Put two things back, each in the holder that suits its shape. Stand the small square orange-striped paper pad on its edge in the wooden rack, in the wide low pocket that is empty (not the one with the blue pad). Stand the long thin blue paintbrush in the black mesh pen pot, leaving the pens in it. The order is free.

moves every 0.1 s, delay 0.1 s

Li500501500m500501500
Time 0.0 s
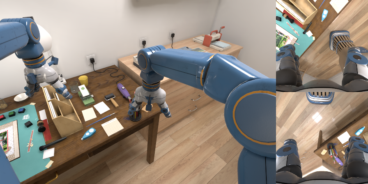C538 R511603354500600500402500519115t500428616i515570617m485570617e547537287 L419586361500600500598500481115t500572616i515429617m485429617e434530285

R511500497500496500500 L506511506500503500500t500495500i500506500m500506500
R528500494500491500500 L515529515499509499500t500488500i500512500m500512500
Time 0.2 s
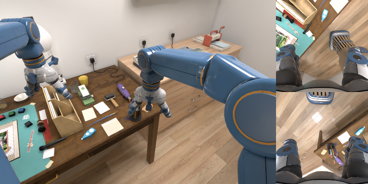C538 R512603354500600500402500518115t500428616i515570617m485570617e548537287 L419586362500600500598500481115t500572616i515430617m485430617e434530285

R540499493500487500500 L522539521499512499500t500488500i500512500m500512500
R542500493500486500500 L523541523500512499500t500489499i500511499m500511499
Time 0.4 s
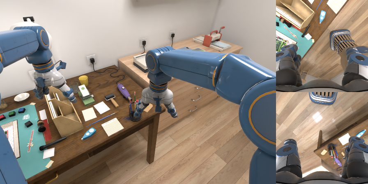C538 R520603353500600500400500510115t500428616i515570617m485570617e552535285 L423594366501600499596499473105t500565617i515437618m485437618e434532289

R541499492500487500500 L522541522500513499500t500490499i500510499m500510499
R540499491500487500500 L522541521499513499500t500498500i500502500m500502500
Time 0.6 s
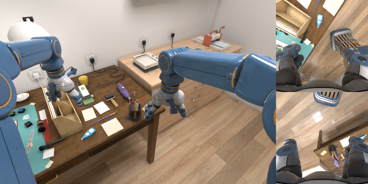C538 R529604351500600500400500499115t500428616i515570617m485570617e557534282 L428604371502600498593498463092t500559616i515444618m485444618e436535294

R541500492500486500500 L523541522499512498500t500489501i500509501m500509501
R541500492499486500500 L522541523500512498500t500496500i500503500m500503500
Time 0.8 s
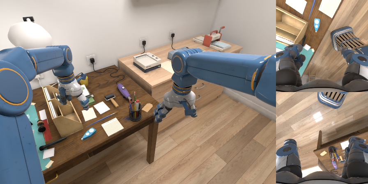C538 R538603349499600500401499488115t500428616i515570617m485570617e562533278 L434613376502600497589497454087t500556616i515446617m485446617e437539301

R529499494499491499500 L521542522500513499500t500491500i500507500m500507500
R512499497500496499500 L522541522500513499500t500500499i500500499m500500499
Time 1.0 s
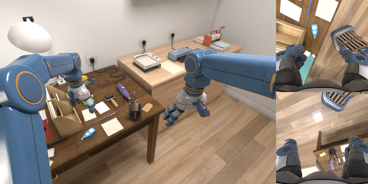C538 R547603348499600500402499479115t500428616i515570617m485570617e567532275 L438622381503600496584495446079t500551616i515450618m485450618e439544307

L521541522500512499500i500499500m500499500
L521541522500512499500
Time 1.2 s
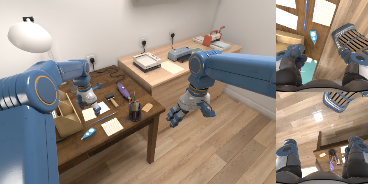C538 R548603347500600500403500476115t500428616i515570617m485570617e568532274 L444632386504600495578494438076t500550616i515451617m485451617e441550314

L523541522500513499500t500502500
L522541522500513499500
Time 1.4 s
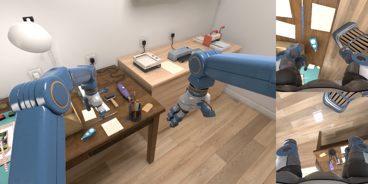C538 R548603347500600500403500477115t500428616i515570617m485570617e568532274 L449641391504600494572493431079t500551616i515450618m485450618e444558320

L522541522500512498500
L522541522500512498500
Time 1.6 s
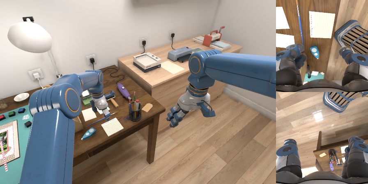C538 R548603347500600500403500477115t500428616i515570617m485570617e568532274 L454651396504600493564492424080t500552616i515450618m485450618e447568326

L516530516500509499500
L507512506500504500500
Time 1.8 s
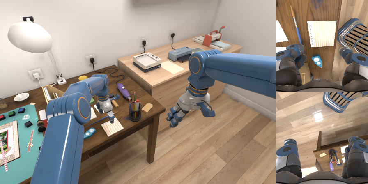C538 R548603347500600500403500477115t500428616i515570617m485570617e568532274 L458660401505600492557491418080t500552616i515450618m485450618e451579330

hold
hold
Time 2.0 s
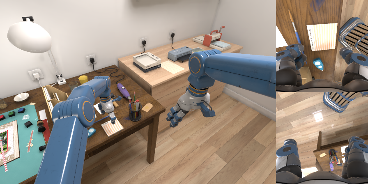C538 R548603347500600500403500477115t500428616i515570617m485570617e568532274 L459661401505600492556491417080t500552616i515450618m485450618e452584331

hold
hold
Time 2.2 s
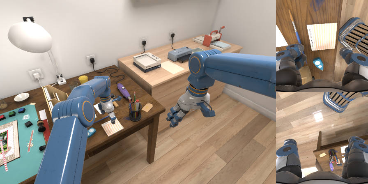C538 R548603347500600500403500477115t500428616i515570617m485570617e568532275 L459661401505600493556491417080t500552616i515450618m485450618e452584332

L499513500
L498526500
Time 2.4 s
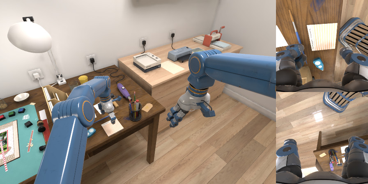C538 R548603347500600500403500477115t500428616i515570617m485570617e568532274 L459661402505600493556491417080t500552616i515450618m485450618e452584332

L498532501
R500500500 L499530501
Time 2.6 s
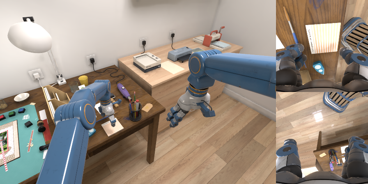C538 R548603347500600500403500477115t500428616i515570617m485570617e568532274 L459668402505600492556491417080t500552616i515450618m485450618e452588332

L500522500
L500514499
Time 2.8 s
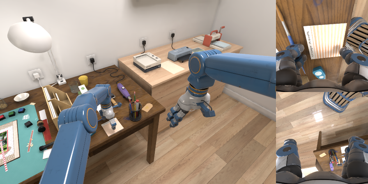C538 R548603347500600500403500477115t500428616i515570617m485570617e568532274 L458675402505600492556491417080t500552616i515450618m485450618e453593333

L500508500
L501504499
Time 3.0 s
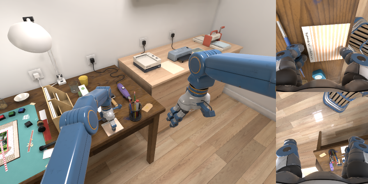C538 R548603347500600500403500477115t500428616i515570617m485570617e568532274 L458678402505600492556491417080t500552616i515450618m485450618e453596333

L506501494
L511500487
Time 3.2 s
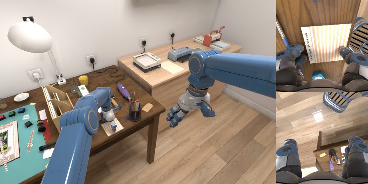C538 R548603347500600500403500477115t500428616i515570617m485570617e568532274 L459678401505600493556491417080t500552616i515449618m485450618e453597333

L513500484
L513500484
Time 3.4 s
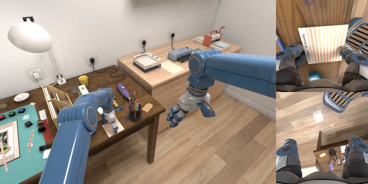C538 R548603347500600500403500477115t500428616i515570617m485570617e568532274 L462678398505600493556492417081t500552616i515449617m485449618e453592333

L514500484
L513500485i500501500
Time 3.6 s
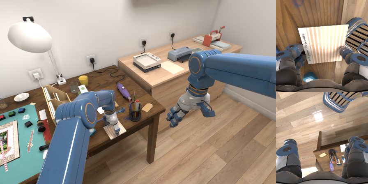C538 R548603347500600500403500477115t500428616i515570617m485570617e568532274 L465678395505600493556492417081t500552616i515449617m485449618e453587332

L511500488
L507499492
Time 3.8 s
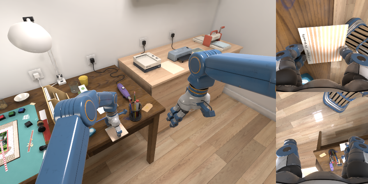C538 R548603347500600500403500477115t500428616i515570617m485570617e568532275 L467678392505600493556492417081t500552616i515449617m485449618e454583332

L503493496
L500488500
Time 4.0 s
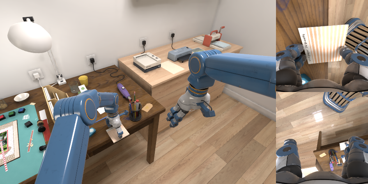C538 R548603347500600500403500477115t500428616i515570617m485570617e568532274 L469678390505600493556491417080t500552616i515449617m485449618e455581331

L499490501
hold
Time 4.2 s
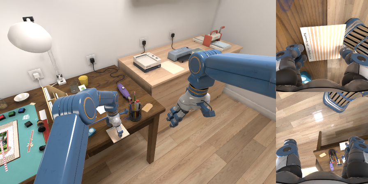C538 R548603347500600500403500477115t500428616i515570617m485570617e568532274 L469675391505600493556491417080t500552616i515449617m485449618e455579331

hold
hold
L505498494507501503500t500494500i500505500m500505500
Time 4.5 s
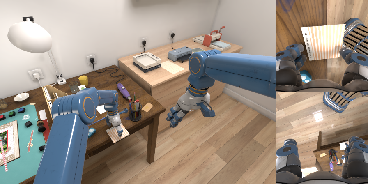C538 R548603347500600500403500477115t500428616i515570617m485570617e568532274 L469675391505600493556491417080t500552616i515449617m485449618e455579330

L509497488514503506500t500489500i500511500m500511500
L510496486516505506500t500488500i500512500m500512500
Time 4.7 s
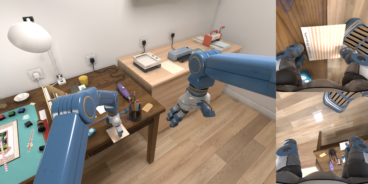C539 R548603347500600500403500477115t500428616i515570617m485570617e568532274 L470675389503600497555496417079t500551616i515450617m485450618e456575329

L509498487516505506500t500488500i500512500m500512500
L508501488516504506500t500488500i500512500m500512500
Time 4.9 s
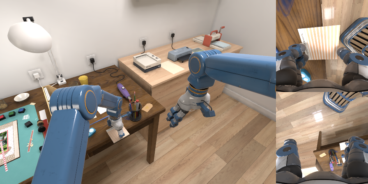C538 R548603347500600500403500477115t500428616i515570617m485570617e568532275 L472674387498600509552509415065t500544616i515457618m485456618e459567327

L509502488516504506500t500488500i500512500m500512500
L509502488516504506500t500488500i500512500m500513500
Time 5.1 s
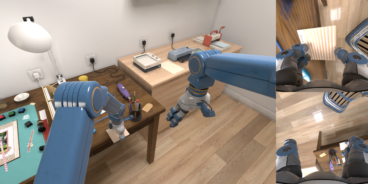C538 R548603347500600500403500477115t500428616i515570617m485570617e568532274 L474674384494597522549522415053t500538616i515462618m485462618e466562324

L508503488515504506500t500488500i500513500m500513500
L508504489515504507500t500497499i500503499m500503499
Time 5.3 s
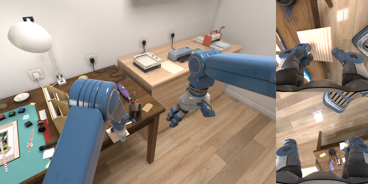C538 R548603347500600500403500477115t500428616i515570617m485570617e568532275 L475675381491594534545534417040t500531616i515469618m485469618e478559320

L508503490516504507500t500498499i500502499m500503499
L507503491517505506500t500499499i500502499m500502499e577537467
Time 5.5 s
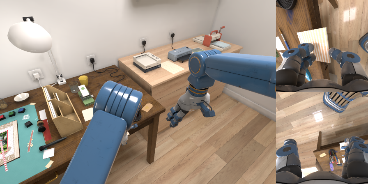C538 R548603347500600500403500477115t500428616i515570617m485570617e568532274 L477676378487589544540545420029t500526616i515474618m485474618e494562315

L506504493517505506500t500495499i500504499m500504499e568546465
L505505495516504507500t500499500i500501500m500502500e557553464
